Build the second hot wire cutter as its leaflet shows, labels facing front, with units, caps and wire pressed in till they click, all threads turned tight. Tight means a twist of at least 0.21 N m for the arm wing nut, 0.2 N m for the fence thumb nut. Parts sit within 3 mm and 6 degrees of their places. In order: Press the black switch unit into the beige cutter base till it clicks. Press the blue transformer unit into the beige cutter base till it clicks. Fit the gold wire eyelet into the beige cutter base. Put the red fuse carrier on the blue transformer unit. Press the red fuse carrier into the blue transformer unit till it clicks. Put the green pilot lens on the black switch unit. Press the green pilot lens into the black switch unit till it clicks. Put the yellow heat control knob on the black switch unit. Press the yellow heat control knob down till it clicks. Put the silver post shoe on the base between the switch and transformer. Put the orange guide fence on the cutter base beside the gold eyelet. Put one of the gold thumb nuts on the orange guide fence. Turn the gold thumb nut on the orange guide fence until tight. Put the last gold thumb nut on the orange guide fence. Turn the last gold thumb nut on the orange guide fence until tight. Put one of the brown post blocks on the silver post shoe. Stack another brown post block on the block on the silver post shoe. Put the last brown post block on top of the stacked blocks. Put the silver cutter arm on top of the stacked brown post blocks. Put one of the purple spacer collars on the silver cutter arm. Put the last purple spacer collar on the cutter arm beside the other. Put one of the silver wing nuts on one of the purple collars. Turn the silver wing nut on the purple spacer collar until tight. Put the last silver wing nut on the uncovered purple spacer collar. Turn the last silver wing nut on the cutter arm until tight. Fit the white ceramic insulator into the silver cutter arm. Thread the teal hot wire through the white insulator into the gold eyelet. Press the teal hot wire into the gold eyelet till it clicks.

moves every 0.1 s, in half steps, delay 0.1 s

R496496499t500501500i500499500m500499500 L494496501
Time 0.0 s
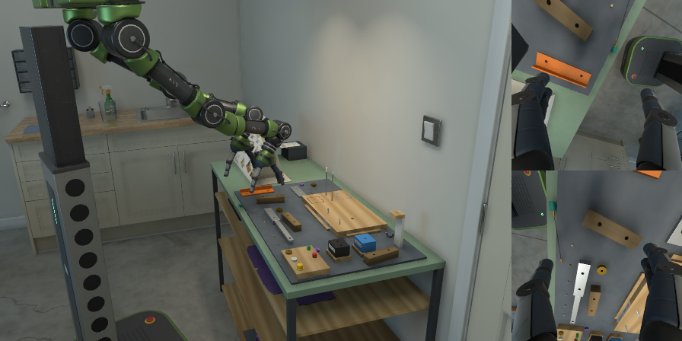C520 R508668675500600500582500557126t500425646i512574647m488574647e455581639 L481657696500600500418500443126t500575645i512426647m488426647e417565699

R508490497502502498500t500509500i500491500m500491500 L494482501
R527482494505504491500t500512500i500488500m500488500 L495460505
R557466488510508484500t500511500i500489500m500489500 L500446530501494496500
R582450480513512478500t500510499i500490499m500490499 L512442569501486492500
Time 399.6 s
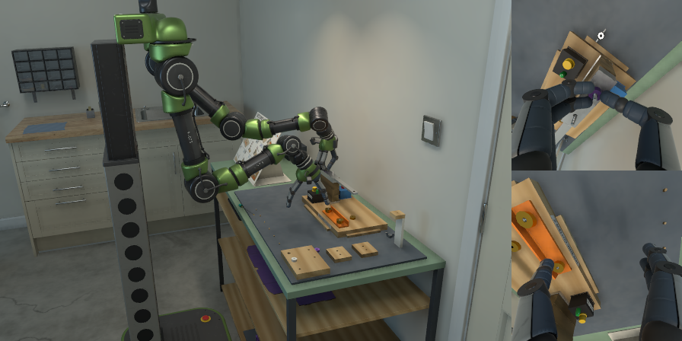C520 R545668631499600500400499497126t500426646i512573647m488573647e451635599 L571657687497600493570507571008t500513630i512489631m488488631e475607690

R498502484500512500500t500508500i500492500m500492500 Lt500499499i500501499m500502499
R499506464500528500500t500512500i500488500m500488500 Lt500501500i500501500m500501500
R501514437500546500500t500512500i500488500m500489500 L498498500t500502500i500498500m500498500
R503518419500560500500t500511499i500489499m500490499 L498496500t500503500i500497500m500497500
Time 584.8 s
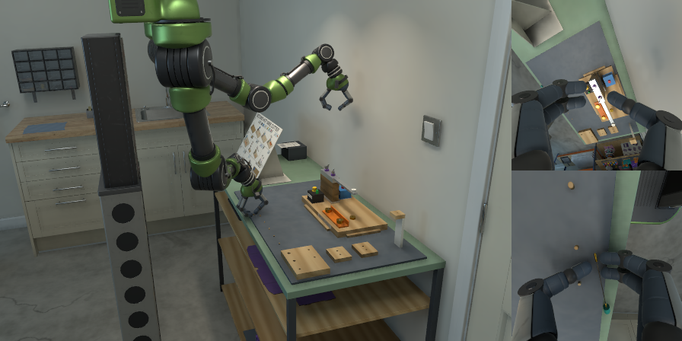C520 R493692656500600500408500461009t500485629i512511631m488512631e463614566 L582598710494600506597508477026t500522629i512479631m488479631e498576673

Rt500505500i500494499m500494499
Rt500505500
Rt500505500i500497500m500497500
Rt500504500
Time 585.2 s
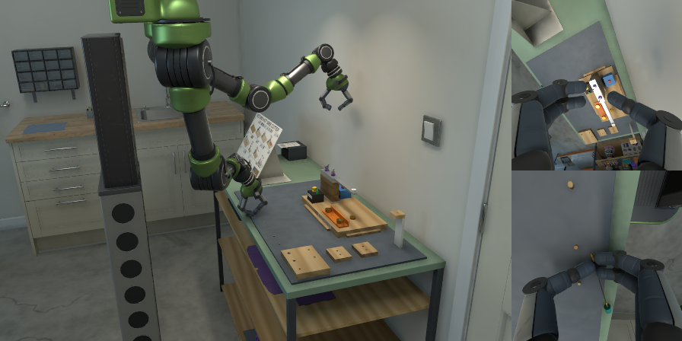C520 R493692656500600500408500461000t500490629i512505630m488505630e463614566 L581598710494600506597508477026t500522629i512479631m488479631e498576673

Rt500500501
Rt500502498i500497498m500497498
Rt500502499
hold
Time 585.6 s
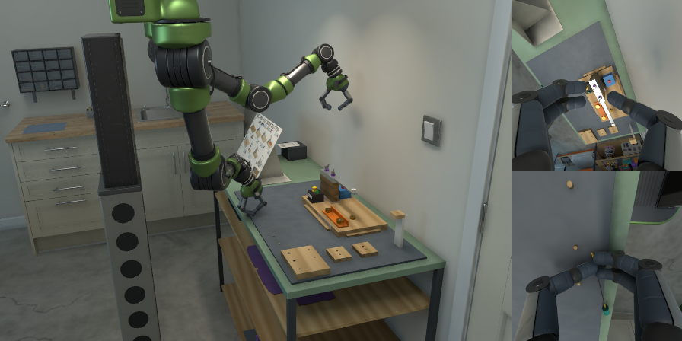C520 R492692656500600500408500461000t500492629i512504631m488504631e463614566 L581598710494600506597508477026t500522629i512479631m488479631e498576673

R497500496
R497496496t500503499i500497499m500497499
R497490496m500497498
R497486496t500504498i500496498m500496498
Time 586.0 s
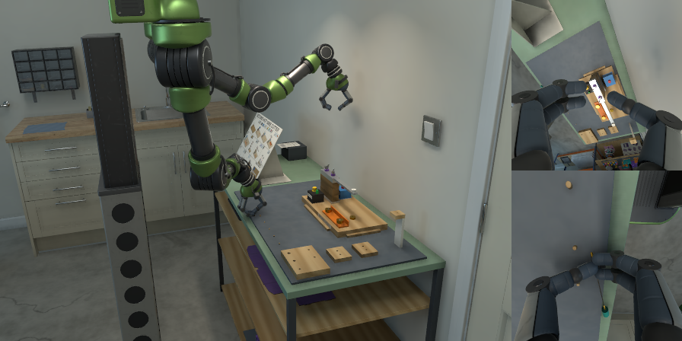C520 R492692655500600500408500461000t500493628i512503630m488504630e463614566 L581598710494600506597508477026t500522629i512479631m488479631e498576673

R498486498
Rt500504498i500495497m500495498
R500496498t500505497m500495497
Ri500494497
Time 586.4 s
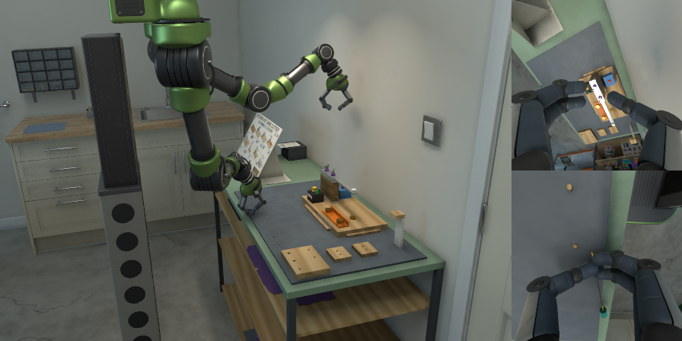C520 R492690655500600500408500461000t500493628i512503631m488503630e463614565 L581598710494600506597508477026t500522629i512479631m488479631e498576673

Rt500506496i500494496m500495496
Rt500507496i500493496m500494496
R500496498
R504492499
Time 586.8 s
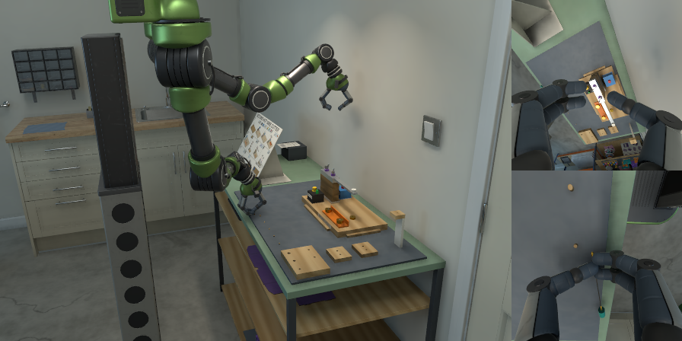C520 R492690655500600500408500461000t500493628i512503631m488502630e463614565 L581598710494600506597508477026t500522629i512479631m488479631e498576673

R510488501t500508495i500492495m500493495
R516482502
R527484504502502500500
R537488505502506500500t500509494i500491494m500492495
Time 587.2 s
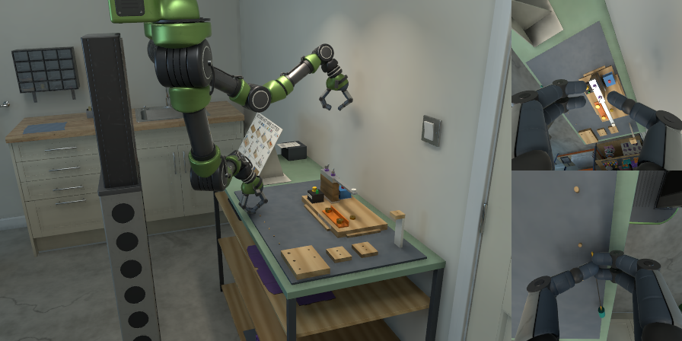C520 R494688656500600500408500461000t500494628i512503631m488502630e463614565 L581598710494600506597508477026t500522629i512479631m488479631e498576673

R545496506502508500500
R547500505502510502500t500510493i500490494m500491494
R547502505504510501500
R549502507504512501500
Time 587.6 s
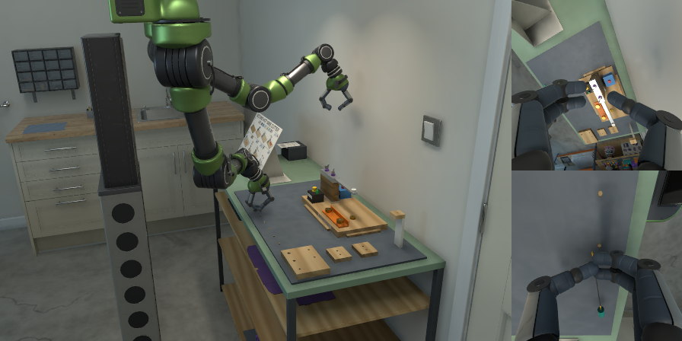C520 R501687657499600501407500465000t500494628i512503631m488502630e466613568 L581598710494600506597508477026t500522629i512479631m488479631e498576673

R547504505504510499500
R547504505504510499500
R537510503502508500500
R522516501
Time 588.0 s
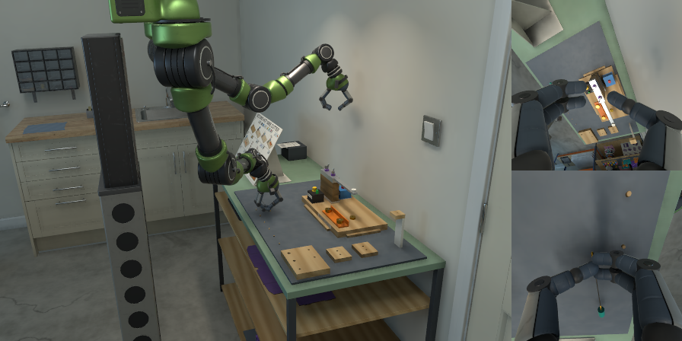C520 R510688659499600503404500471000t500494628i512503631m488502630e469611571 L581598710494600506597508477026t500522629i512479631m488479631e498576673

R510518499
R502516498
R500512498
hold
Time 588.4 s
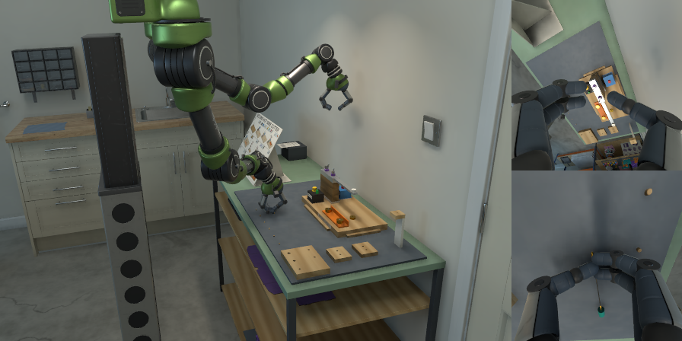C520 R513691659499600503404500473000t500494628i512503631m488502630e471609574 L581598710494600506597508477026t500522629i512479631m488479631e498576673

hold
hold
hold
Rt500509494i500492494m500493495
Rt500501498i500501497m500502498
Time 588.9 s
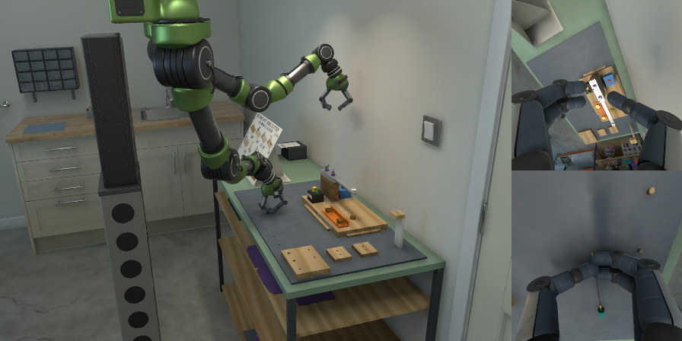C520 R513692659499600504404500473000t500494627i512503631m488502630e471609574 L581598710494600506597508477026t500522629i512479631m488479631e498576673

Rt500492501i500511500m500512500
R497500496t500488502i500514500m500514500
R497486496t500486504i500515502m500515502
R497472496t500489503i500512501m500508501
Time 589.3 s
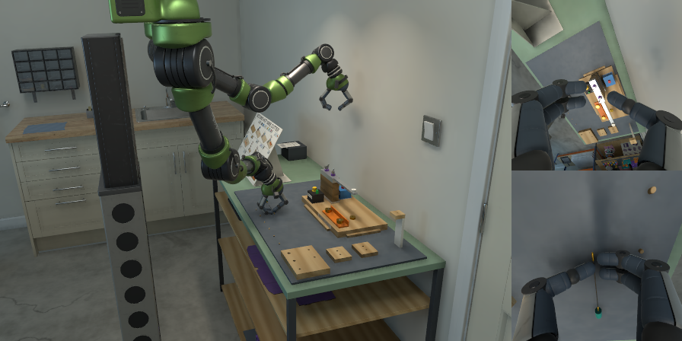C520 R513692659499600504404500473007t500487627i512512630m488512630e471609574 L582598710494600506597508477026t500522629i512479631m488479631e498576673

R498460498i500505501
R497458496t500499500i500500501
R497470496t500502500i500498500
hold
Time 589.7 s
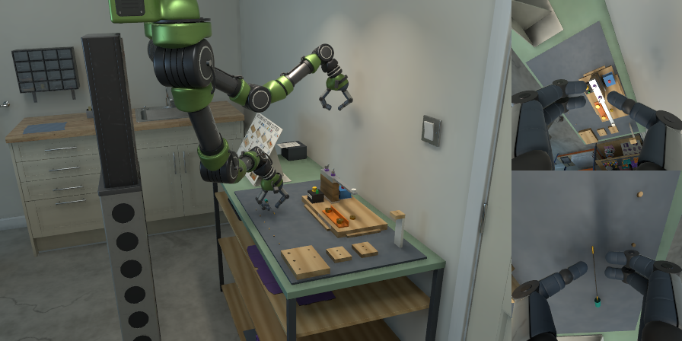C520 R513686659499600504404500473022t500479630i512519631m488517631e471610572 L581598710494600506597508477026t500522629i512479631m488479631e498576673

R500494498
Ri500499500
hold
R497498494 L495500497i500501500m500501500
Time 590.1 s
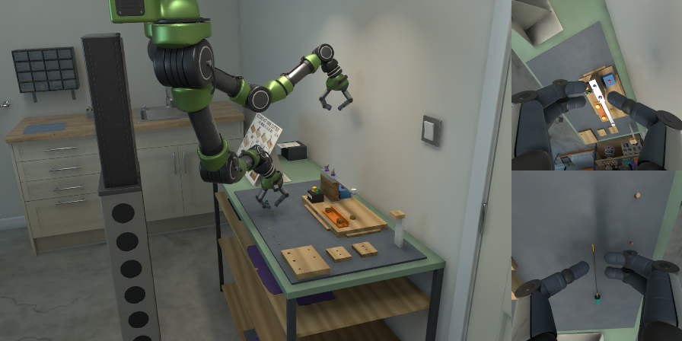C520 R513685659499600503404500473019t500482630i512517631m488517631e470610572 L581598710494600506597508477026t500522629i512479631m488479631e498576673

R493498477 L483512492500498500500t500499500
R485498454 L466532487500498498500
R477500423 L444558478500496498500
R471498397 L427576472498494498500
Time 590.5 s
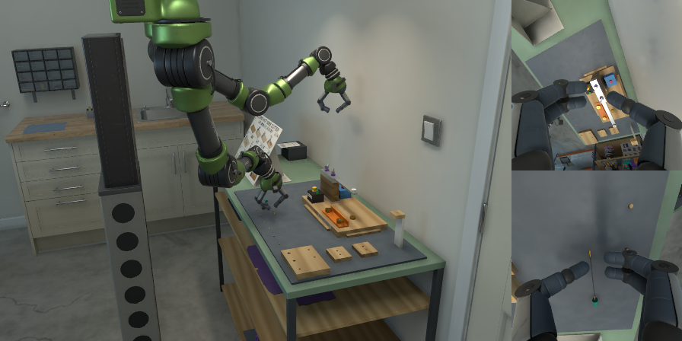C520 R511685655499600504404500473019t500482630i512517631m488517631e469612568 L578602709494600506597507477025t500522629i512480631m488479631e496579672

R467500381 L417588469498494498500
R464498378 L413592470498494498500
R464500378 L413592470498496498500
R464500378 L413594470498494498500
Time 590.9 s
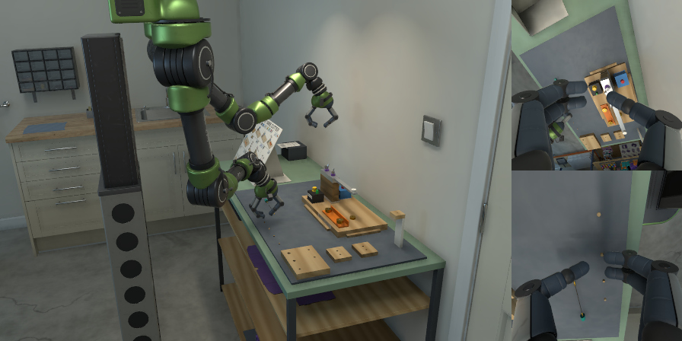C520 R506685635499600504404500473019t500482630i512517631m488517631e463619549 L564617705495600505598505481024t500521629i512480631m488480631e483595667

R464500378 L413594470
R464500378 L413594470498494498500
R464500378 L413592470498494498500
R464500378 L413592470498494498500
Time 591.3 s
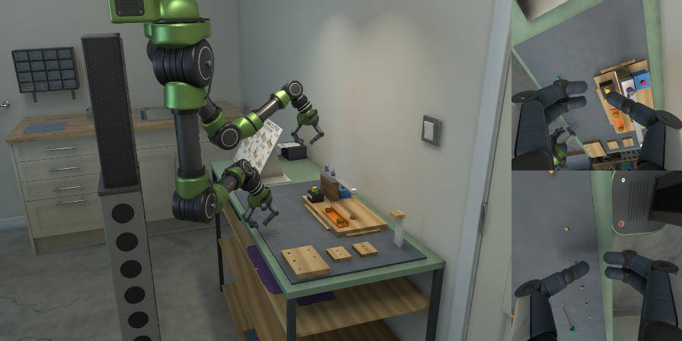C520 R500685614499600504404500473019t500482630i512517631m488517631e457621528 L550634700497600504599504484024t500521629i512480631m488480631e467608660

R466500378 L413592470498494498500
R467500381 L413594470
R471500399 L415594470498496498500
R477500423 L415594472498494498500
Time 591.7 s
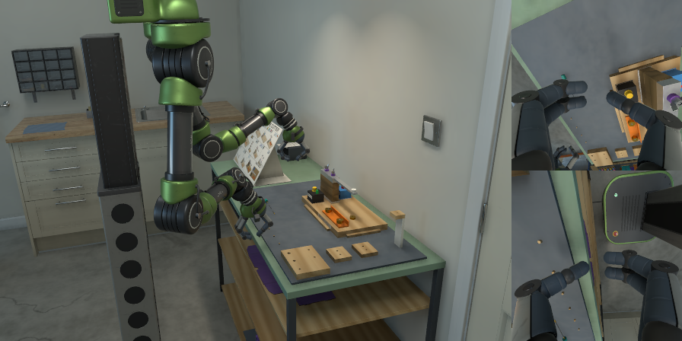C520 R494685593499600504404500473019t500482630i512517631m488517631e449619508 L535650695497600502599503487024t500521629i512480631m488480631e451617651

R485500454 L413592472
L413594472500494498500
L413594472500494498500
L415592474497494496500
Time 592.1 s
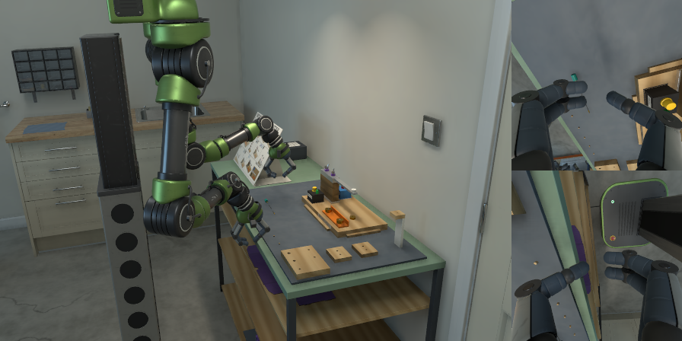C520 R492685585499600504404500473019t500482630i512517631m488517631e446616499 L520667690499600501600502490024t500521629i512480631m488480631e436621642

L426578476
L443558482500496498500
L466534489
hold
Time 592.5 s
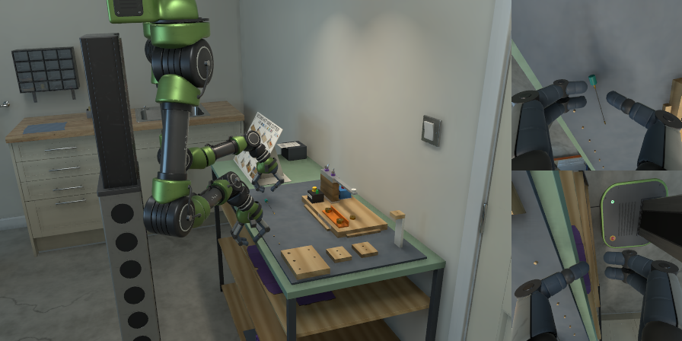C520 R492685585499600504404500473019t500482630i512517631m488517631e446616499 L508680686500600500600500493024t500521629i512480631m488480631e424621633

hold
hold
hold
hold
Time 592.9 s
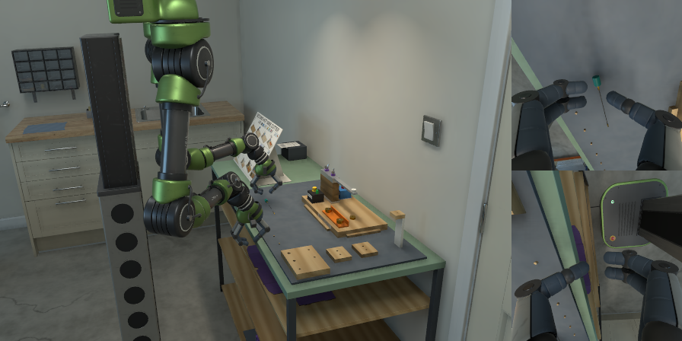C520 R492685585499600504404500473019t500482630i512517631m488517631e446616499 L507681686500600500600500493024t500521629i512480631m488480631e423621632

hold
R498500500
L498500500
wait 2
L500498500
hold
L498502500
L498518500
L498534502498500500500
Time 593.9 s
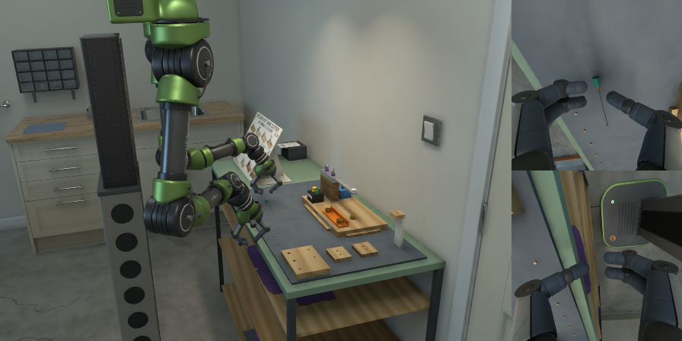C520 R492685586499600504404500473019t500482630i512517631m488517631e446616499 L507681686500600500600500493024t500521629i512480631m488480631e423621632

L498542502
L498540502
L498536500
L498530500
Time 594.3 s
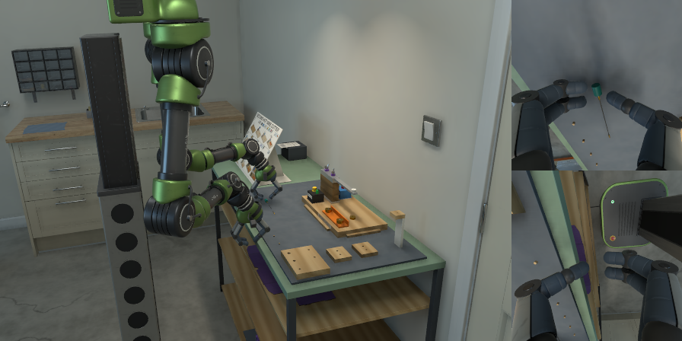C520 R492685586499600504404500473019t500482630i512517631m488517631e446616499 L507688687500600499600500493024t500521629i512480631m488480631e424621633

L498520498
hold
L498504498
Lt500501501
hold
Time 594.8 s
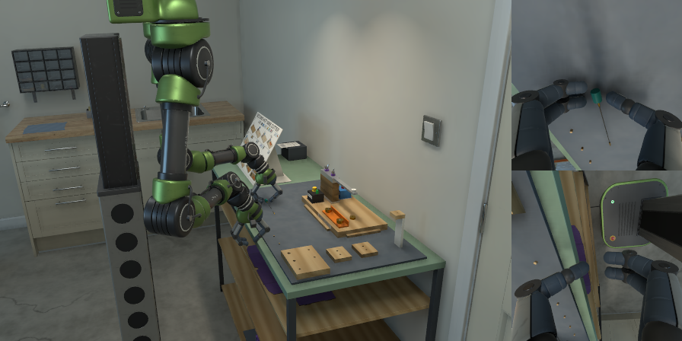C520 R492685585499600504404500473019t500482630i512517631m488517631e446616499 L507691687500600500600500493024t500521629i512480631m488480631e424621633

Lt500496501i500505500m500505500
hold
Li500505500m500505500
Lt500495500i500505500m500505500
Lt500495500i500505500m500505500
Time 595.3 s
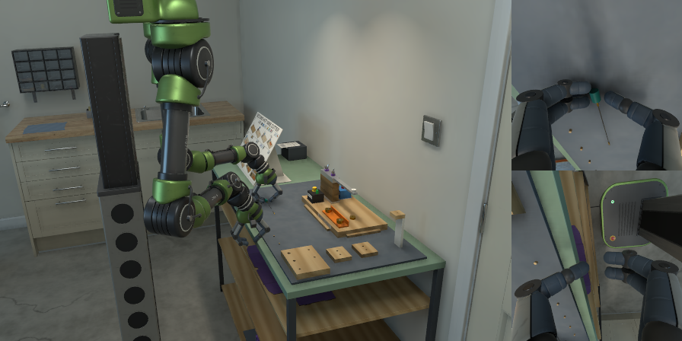C520 R492685585499600504404500473019t500482630i512517631m488517631e446616499 L508691687500600500600500493017t500518629i512484631m488484631e424621634

Li500505500m500505500
Lt500496501i500505500m500505500
Lt500496501i500505500m500505500
Lt500500501i500505500m500501500
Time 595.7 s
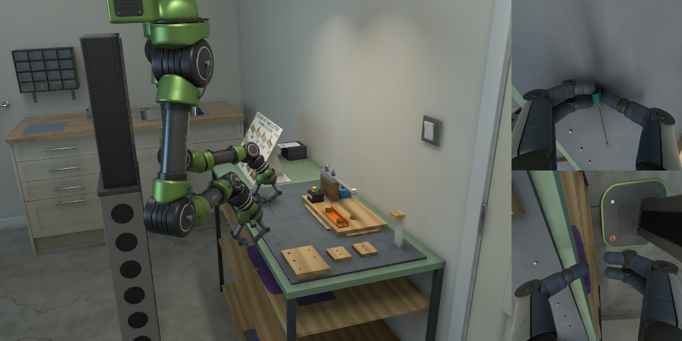C520 R492685585499600504404500473019t500482630i512517631m488517631e446616499 L508691687500600500600500493008t500514629i512490631m488489631e424621634

Lt500501500i500505500
Lt500498498i500501499m500502498
Lt500496498m500504498
hold
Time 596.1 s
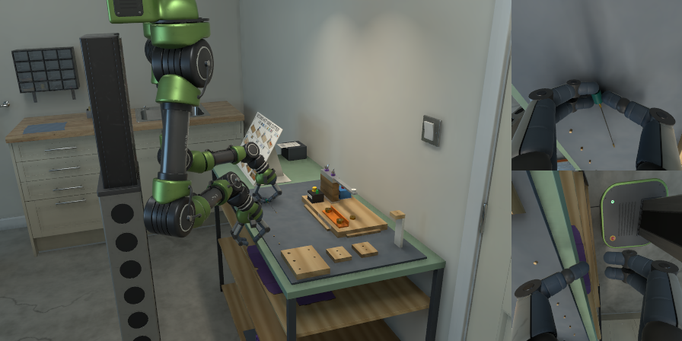C520 R492685585499600504404500473019t500482630i512517631m488517631e446616499 L507691687500600500600500493006t500515629i512494631m488490631e424621634

hold
L496498499i500501499
L496490499
L503470493504502499500
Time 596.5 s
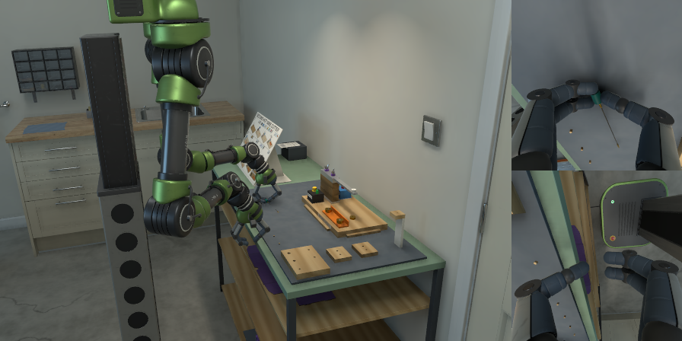C520 R492685585499600504404500473019t500482630i512517631m488517631e446616499 L507691687500600499600500493004t500513628i512493630m488490631e424621634

L514450486510506497500
L540434468523516491500
L562426451534524485500
L578422436542530482500
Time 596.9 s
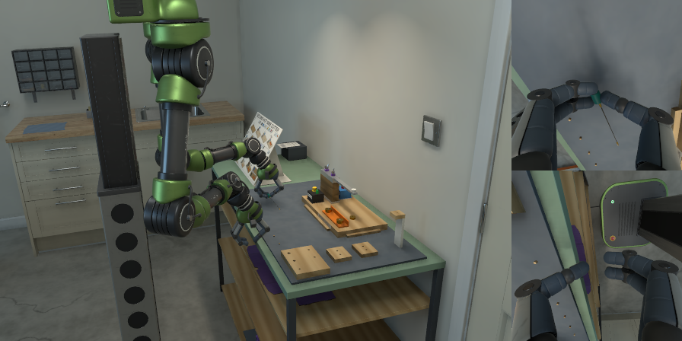C520 R492685586499600504404500473019t500482630i512517631m488517631e446616499 L511683684503600508599498488004t500513629i512493630m488490631e422621632

L585422433546530479500
L585424433546532479500
L585424433546532479500
L585424433546532479500
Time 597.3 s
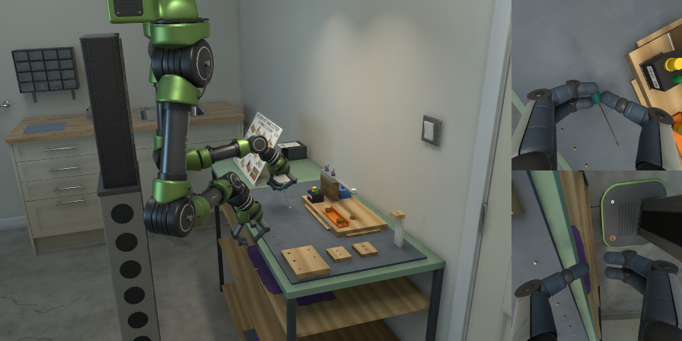C520 R492685585499600504404500473019t500482630i512517631m488517631e446616499 L526670673518593533595493468004t500513629i512493630m488490631e418621632

L585424433546532479500
L583424434546532479500
L584424436546532479500
L584424436546532479500
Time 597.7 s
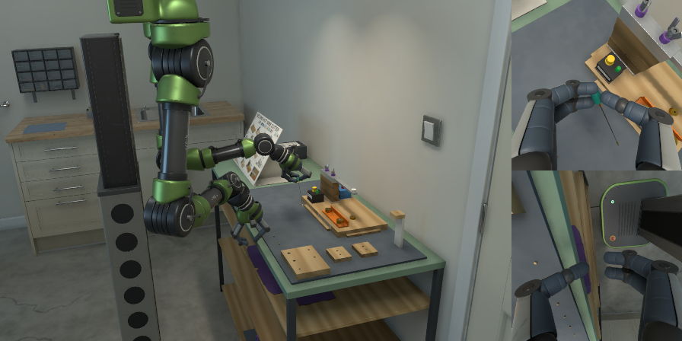C520 R492685585499600504404500473019t500482630i512517631m488517631e446616499 L542656662536578552586494449004t500513629i512493630m488490631e420621635

L584426436548532479500
L584426436546532479500
L584428436546532479500
L584426437546532479500
